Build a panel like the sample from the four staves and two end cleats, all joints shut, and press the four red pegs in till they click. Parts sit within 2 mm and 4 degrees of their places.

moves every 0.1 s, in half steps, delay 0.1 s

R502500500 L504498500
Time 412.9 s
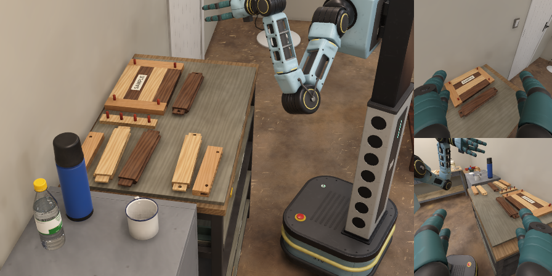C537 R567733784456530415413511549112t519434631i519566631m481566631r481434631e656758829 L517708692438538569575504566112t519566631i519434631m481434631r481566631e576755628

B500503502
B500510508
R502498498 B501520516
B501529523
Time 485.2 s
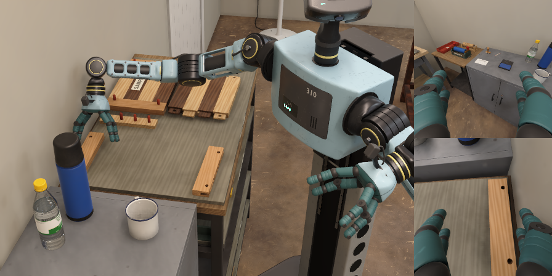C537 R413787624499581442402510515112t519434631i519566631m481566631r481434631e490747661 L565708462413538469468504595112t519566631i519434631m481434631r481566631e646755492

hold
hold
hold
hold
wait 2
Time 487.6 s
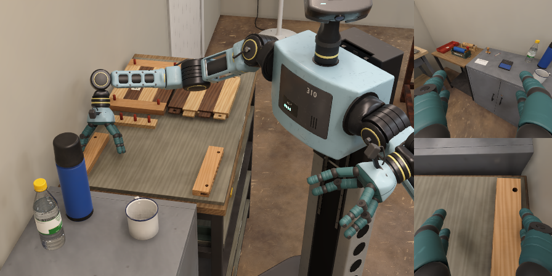C537 R419795619500582442401508511112t519434631i519566631m481572629r481434631e494753662 L565708462413538469468504595112t519566631i519434631m481434631r481566631e646755492

R504490500m500487505
R500470500m500486505
R498454502498502496500
R496450506494504498500m500497501
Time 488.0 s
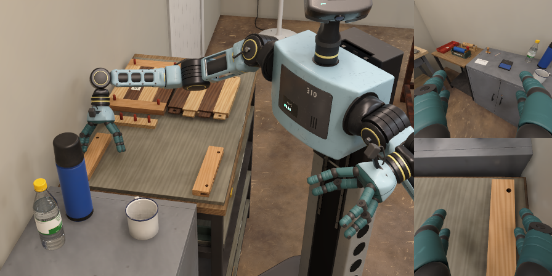C537 R418792619500582442401508511112t519434631i519566631m481561633r481434631e494752662 L565708462413538469468504595112t519566631i519434631m481434631r481566631e646755492

R496460508486510500500m500505498
R494476512478516503500m500507497
R494488514476518505500m500507498
R494496514478516505500
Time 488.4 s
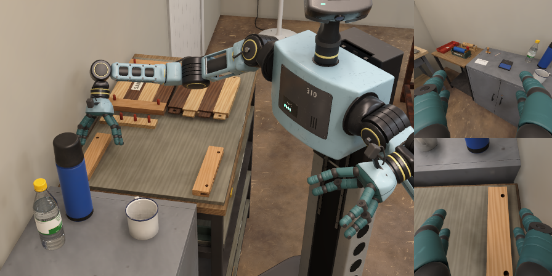C537 R417786620496577436402509516112t519434631i519566631m481563632r481434631e495751664 L565708462413538469468504595112t519566631i519434631m481434631r481566631e646755492

R496498510484512504500m500502499
R500498506490506502500
R502498502
hold
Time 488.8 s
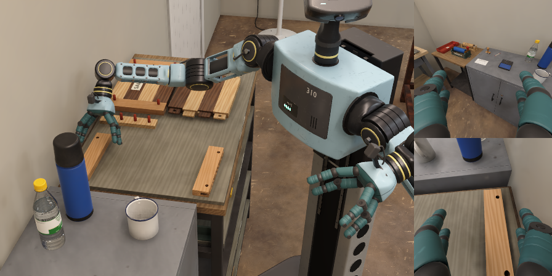C537 R416786622491570430403509522112t519434631i519566631m481566631r481434631e498754665 L565708462413538469468504595112t519566631i519434631m481434631r481566631e646755492

hold
R492500500500500506500t500506500i500494500m500494500r500506500
R484502500500498512500t500512500i500488500m500488500r500512500
R478502501500498514500t500512500m500488500
R478504501500498514500t500511500i500489500m500489500r500511500
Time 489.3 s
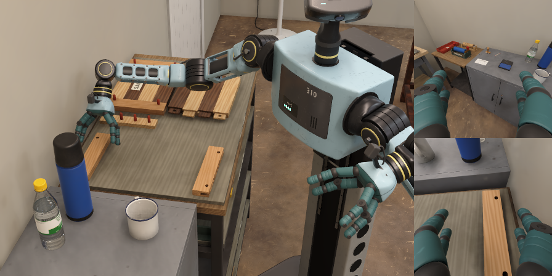C537 R415786622489570429402505521101t519442631i519559632m481558631r481441632e497754664 L565708462413538469468504595112t519566631i519434631m481434631r481566631e646755492

Rt500511500i500489500m500489500r500510500
Rt500511500i500489500m500488500r500511500
R500500500500500504500t500504500i500490500r500510500
R502498500500500502500t500504500i500496500m500496500r500503500
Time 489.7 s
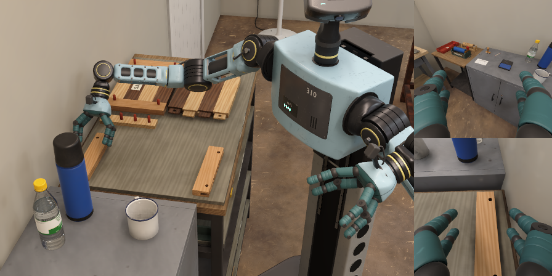C537 R412787622486569429402501521078t519454631i519548632m481547631r481451632e496754664 L565708462413538469468504595112t519566631i519434631m481434631r481566631e646755492

Rt500503500i500496500m500497500r500504500
Rt500504500i500495500m500495500r500504500
Rt500513499i500479498m500479498r500521498
R500506498t500505500i500493500m500493500r500506500
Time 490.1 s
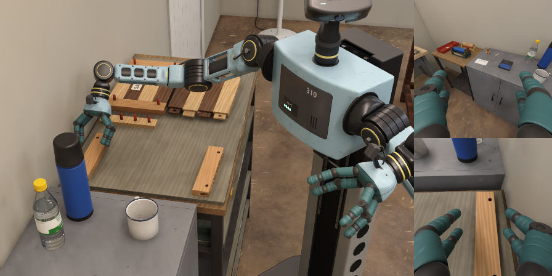C537 R412787622485569430402500521068t519458631i519542631m481542631r481457632e497754664 L565708462413538469468504595112t519566631i519434631m481434631r481566631e646755492

R500520492t500498500i500504500m500504500r500498500
R498538486r500491500
R498552484500498500500i500508500
R500556488
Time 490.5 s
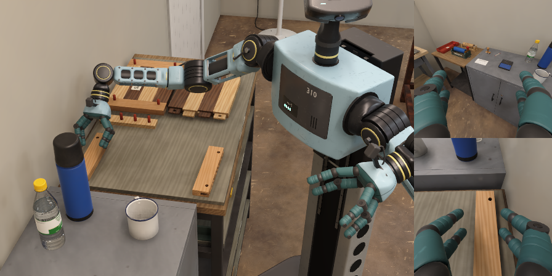C537 R412791620485569429402500520064t519460631i519539632m481539631r481461631e496755661 L565708462413538469468504595112t519566631i519434631m481434631r481566631e646755492

R502550494
R502536498
R502520500
hold
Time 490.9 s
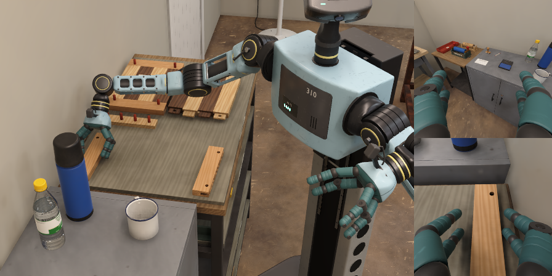C537 R411798619486569429402500520066t519459631i519541631m481541631r481459631e496756659 L565708462413538469468504595112t519566631i519434631m481434631r481566631e646755492

hold
hold
hold
Rt500512500i500489500m500488500r500512500
hold
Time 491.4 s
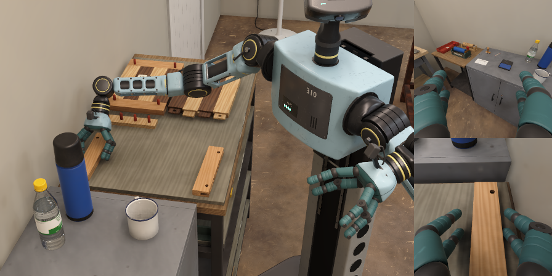C537 R411799619486569429402500520066t519459631i519541631m481541631r481459631e496756659 L565708462413538469468504595112t519566631i519434631m481434631r481566631e646755492

Rt500512500i500489500m500488500r500512500
Rt500501499i500497499m500496499r500503499
Rt500509497i500483496m500483496r500516496
Rt500518493i500469488m500468488r500532488
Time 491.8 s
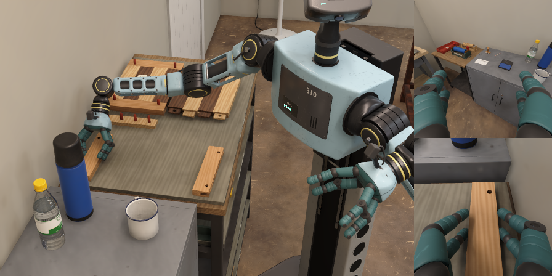C537 R411799619486569429402500520044t519470631i519531631m481532631r481469631e496756659 L565708462413538469468504595112t519566631i519434631m481434631r481566631e646755492

Rt500524491i500463484m500461483r500539483
Rt500513495i500478490m500466486r500534486
Rt500487506i500520508m500497501r500502501
Rr500503501
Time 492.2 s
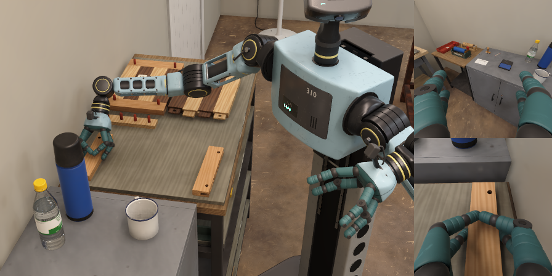C537 R411799619486569429402500520000t519487626i519503622m481529630r481470631e496756659 L565708462413538469468504595112t519566631i519434631m481434631r481566631e646755492

Ri500524509
Rt500494501m500495500r500506500
Rt500498500m500494500
Rm500493499r500507499
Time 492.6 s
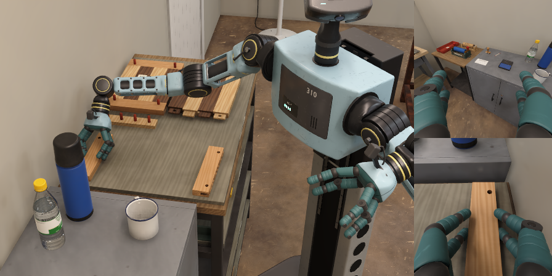C537 R411799619486569429402500520037t519473631i519526631m481531632r481469632e496756659 L565708462413538469468504595112t519566631i519434631m481434631r481566631e646755492

R502496500m500492499r500508499
R502482500m500492499
R502462502m500491499r500509499
R506440502r500509498
R514426500m500490498r500510498e509488530
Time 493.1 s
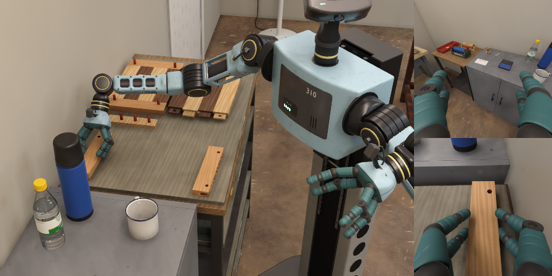C537 R411794619486569429402500520038t519473631i519527631m481530632r481470632e496756660 L565708462413538469468504595112t519566631i519434631m481434631r481566631e646755492

R534430495r500511498
R558442489500500500500m500489497r500511497
R586462484r500512497
R608480481m500488497
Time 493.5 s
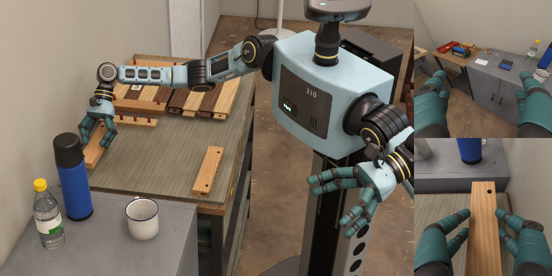C537 R419785617485570430402500520038t519473631i519527631m481530632r481470632e502756668 L565708462413538469468504595112t519566631i519434631m481434631r481566631e646755492

R616492481r500513497
R612496481m500487497
R592498484m500486497r500514497
R570498488r500514496
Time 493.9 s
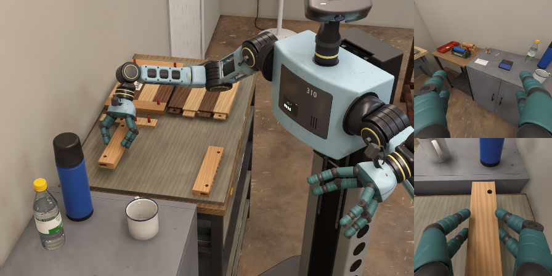C537 R435784614485570430402499520038t519473631i519527631m481530631r481470632e513761673 L565708462413538469468504595112t519566631i519434631m481434631r481566631e646755492

R542500493m500485497
Rr500515496
Rm500484496
Rr500516496
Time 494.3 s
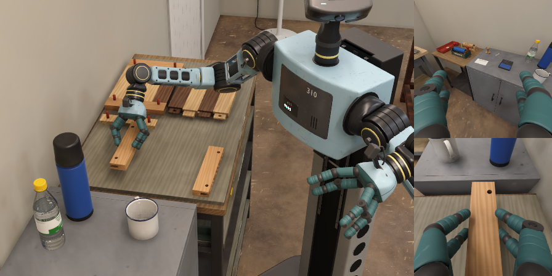C537 R441784613485570430402500520038t519473631i519527631m481530631r481470631e520763675 L565708462413538469468504595112t519566631i519434631m481434631r481566631e646755492

Rm500483496
Rr500517496
Rm500482496
Rr500518496 B500500498
Rm500481495 B499501495
Rr500519495 B499501493
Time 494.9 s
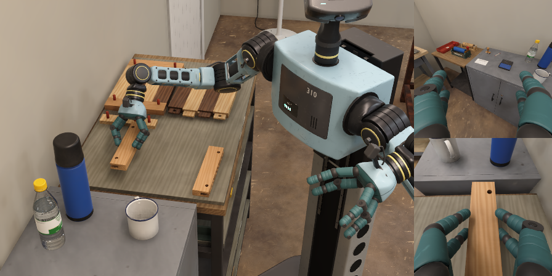C537 R441784614485570430402500520038t519473631i519527631m481530631r481470631e521763676 L564708462413538469468504595112t519566631i519434631m481434631r481566631e646755492

B498501491
Rm500480495r500520495 B498501489
Rr500521495 B498501487
Rm500479495 B498501486
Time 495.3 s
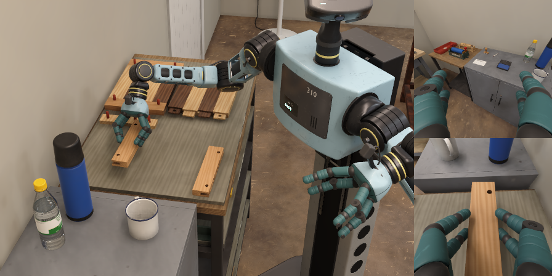C537 R443784618483570430403500523038t519473631i519527631m481530631r481470631e524763678 L562708463412538472471504596112t519566631i519434631m481434631r481566631e644755490

Rm500479494 B497502485
Rr500522494 B497502484
Rm500478494 B497502483
Rr500523494 B498502483
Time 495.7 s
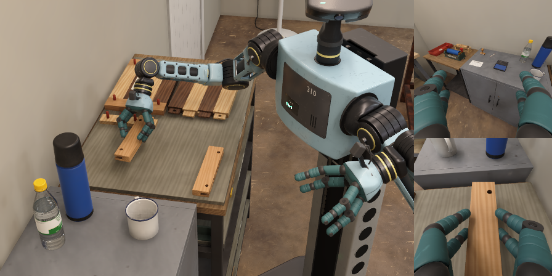C537 R446784625480570431404500528038t519473631i519527631m481529631r481470631e530763681 L557708465411538476475504597112t519566631i519434631m481434631r481566631e640755488

Rm500477494 B498502483
Rr500524494 B497501483
Rm500477493r500524493 B497501484
Rm500476493r500525493 B497501486
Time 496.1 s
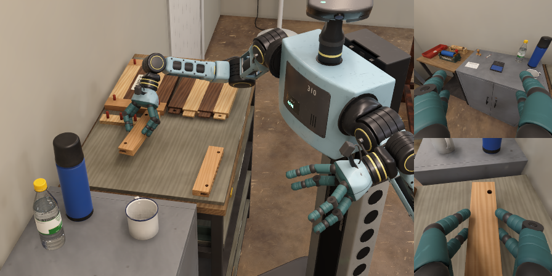C537 R449784633477570432405500533038t519473631i519527631m481529631r481470632e536763684 L551708466409538481480504598112t519566631i519434631m481434631r481566631e636755485

B498502487
B498501488
Rm500475493r500526492 B499501490
B499501493
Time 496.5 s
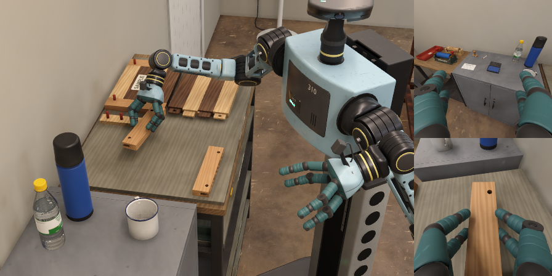C537 R451784638474570433407500536038t519473631i519527631m481529631r481470632e539763686 L548708468409538484484504599112t519566631i519434631m481434631r481566631e633755484

R502498502m500474492r500527492 B499501495
Rr500527491
B500500499
Rm500473492r500528491 B500500498
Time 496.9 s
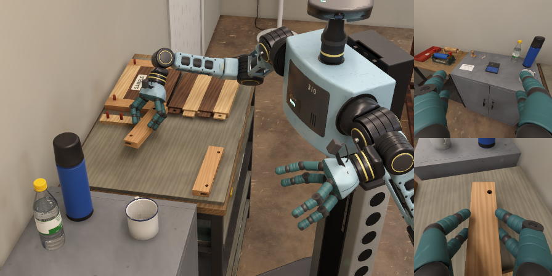C537 R452784640473570433407500537038t519473631i519527631m481529631r481470632e541763687 L546708469409538485485504599112t519566631i519434631m481434631r481566631e632755484

B499500495
Rr500529490 B499501493
Rm500472491 B499501491
B498501490
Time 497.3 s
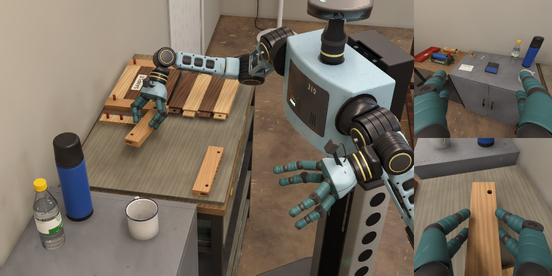C537 R453784642472570434408500539038t519473631i519527631m481529631r481471631e542763687 L545708470408538486487504599112t519566631i519434631m481434631r481566631e631755483

Rr500530490 B497501488
Rm500471491 B497502486
Rm500471490r500530489 B498502484
Rr500531489 B498502484
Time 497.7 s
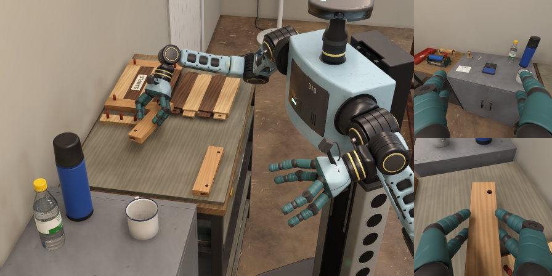C537 R456784647470570435409500542038t519473631i519527631m481529631r481471631e547763689 L542708471408538490490504599112t519566631i519434631m481434631r481566631e628755482

Rm500470490 B497501484
Rr500531488 B497501483
Rm500469490r500532488 B497502483
Rm500469489 B497502483
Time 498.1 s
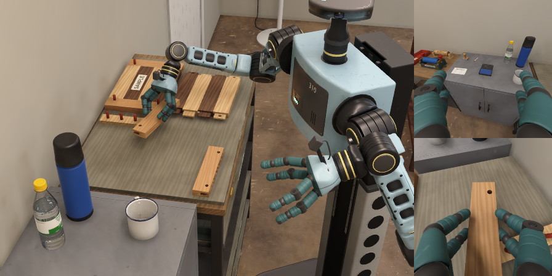C537 R460784653467570436411500546038t519473631i519527631m481529631r481471631e553763691 L537708474408538494495504600112t519566631i519434631m481434631r481566631e624755480

B497502484
Rm500468489r500533488 B498501485
Rr500533487 B498501487
B498501488
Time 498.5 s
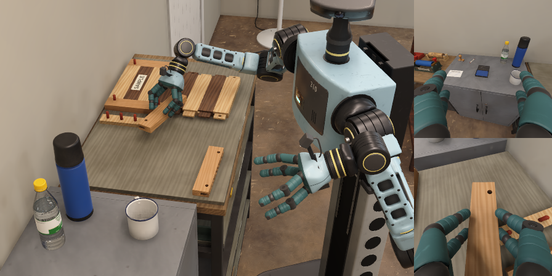C537 R465784660464570438414500551038t519473631i519527631m481529631r481471631e559763693 L533708477407538499500504600112t519566631i519434631m481434631r481566631e620755479

Rm500467488 B498501490
Rr500534487 B499501492
B499501494
Rm500466488r500534486 B500501496
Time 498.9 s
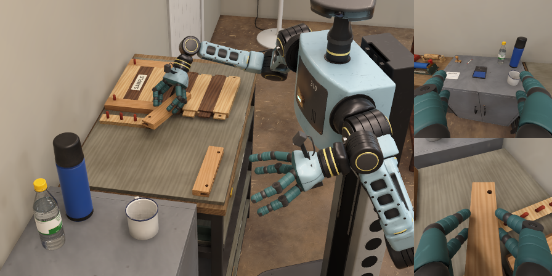C537 R468784664462570439416500553038t519473631i519527631m481529631r481471631e564763694 L530708479407538502503504600112t519566631i519434631m481434631r481566631e617755478

Rr500535486
Rm500466487 B500500498
B499500496
Rm500465487r500536485 B499501494
